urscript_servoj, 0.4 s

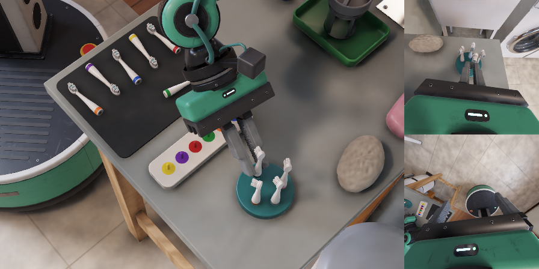R joints 102 4 -77 77 -81 106 -105, 572 85 313, 0 0 -100, 0 -100 0, 110. L joints 23 104 -57 127 18 -52 106, 447 596 56, 61 44 -66, 58 -81 0, 10. Torso joints 529. Camera 756 546 757, -44 -2 -90, -5 100 0
servoj([1.7856, 0.0652, -1.3464, 1.3366, -1.4119, 1.8478, -1.8247]) # right
rq_move(0) # right
servoj([0.4001, 1.8222, -1.0022, 2.2245, 0.3118, -0.9001, 1.8489]) # left
rq_move(233) # left
set_torso([0.529])

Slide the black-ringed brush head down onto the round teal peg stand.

servoj([0.3989, 1.8212, -1.0063, 2.2204, 0.3070, -0.8960, 1.8520]) # left
rq_move(255) # left
